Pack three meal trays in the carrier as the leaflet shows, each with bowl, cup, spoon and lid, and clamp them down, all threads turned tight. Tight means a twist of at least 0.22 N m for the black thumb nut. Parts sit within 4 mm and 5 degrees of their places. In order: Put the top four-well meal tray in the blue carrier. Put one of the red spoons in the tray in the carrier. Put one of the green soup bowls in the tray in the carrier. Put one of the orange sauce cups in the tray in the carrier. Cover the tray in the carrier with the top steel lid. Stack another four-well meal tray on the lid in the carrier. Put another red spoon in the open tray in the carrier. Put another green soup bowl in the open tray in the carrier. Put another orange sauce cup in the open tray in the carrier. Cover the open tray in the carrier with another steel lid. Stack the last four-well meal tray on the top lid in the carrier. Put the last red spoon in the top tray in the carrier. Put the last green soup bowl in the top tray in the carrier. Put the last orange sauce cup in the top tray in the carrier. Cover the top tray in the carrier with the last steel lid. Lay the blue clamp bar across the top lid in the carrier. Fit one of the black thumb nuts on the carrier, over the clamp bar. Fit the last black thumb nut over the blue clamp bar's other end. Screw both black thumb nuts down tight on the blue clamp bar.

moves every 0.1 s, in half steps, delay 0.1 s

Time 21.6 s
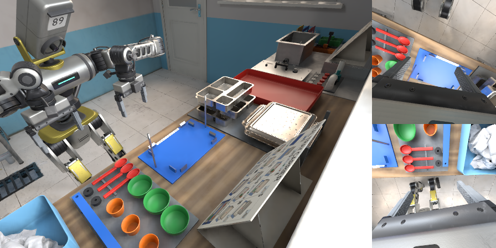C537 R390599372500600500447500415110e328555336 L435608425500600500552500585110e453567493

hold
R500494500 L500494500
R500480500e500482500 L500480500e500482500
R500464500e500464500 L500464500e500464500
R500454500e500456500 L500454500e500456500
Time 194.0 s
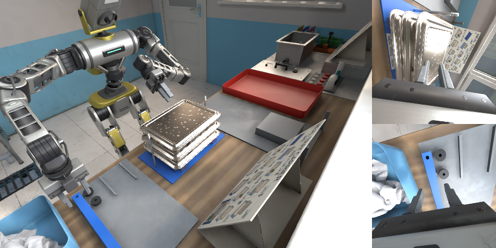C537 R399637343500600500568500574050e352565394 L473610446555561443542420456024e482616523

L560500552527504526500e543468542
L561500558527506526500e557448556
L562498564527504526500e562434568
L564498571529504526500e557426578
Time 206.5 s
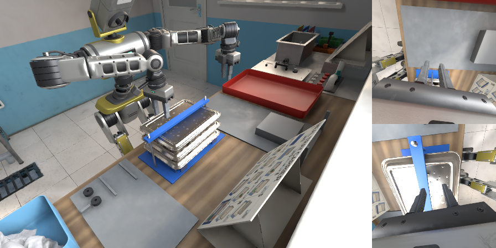C537 R460610412501600500417500556045e397548386 L536607481500600500561501421024e520574548

R405508452500476502500
R408514450500478502500
R410520448500478502500
R414526445500478502500
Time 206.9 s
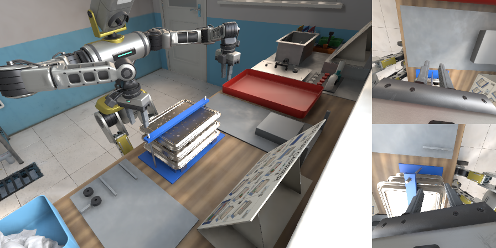C537 R437613400500600500408500538052e369552379 L536607481500600500561501421024e520574548

R419532441500478500500
R421536442500478500500
R423538440500478502500e417526516
R425540436500480502500
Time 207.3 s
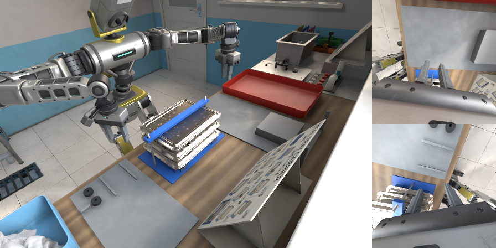C537 R420621388500600500403500522052e348560381 L536607481500600500561501421024e520573548

R430540435500480500500
R430542433500480500500
R430542433498480500500
R432544433498480502500
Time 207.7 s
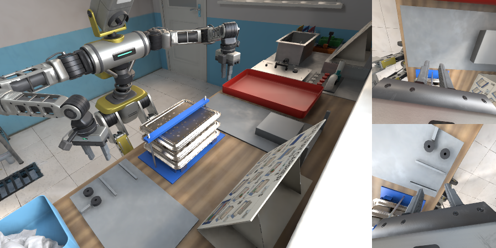C537 R404630373500600500400500508052e334566387 L536607481500600500561501421024e520573548

R439548438500482502500
R450550447500486500500
R464546463500490500500
R482534482
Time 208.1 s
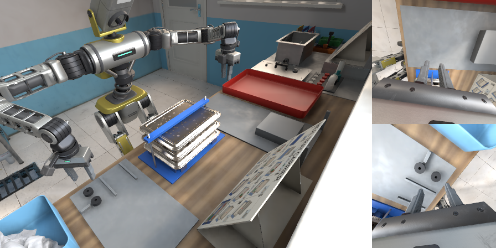C537 R393641362500600501400500497052e329569390 L536607481500600500561501421024e520573548

R495520493
R500508500
hold
hold
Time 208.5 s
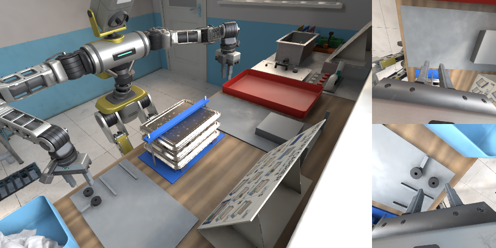C537 R392643361500600500400500496052e329569390 L536607481500600500561501421024e520573548

hold
R502510500
R502522500
R502534500
R500540500498498500500
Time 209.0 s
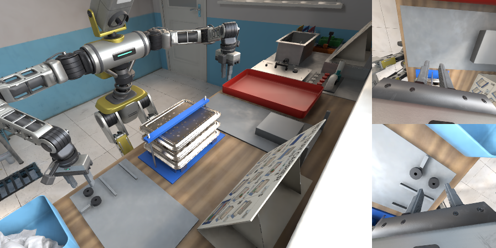C537 R392646361500600500400500496052e330569389 L536607481500600500561501421024e520573548

R500542500
R500538500500500498500
R500530500
R500522500
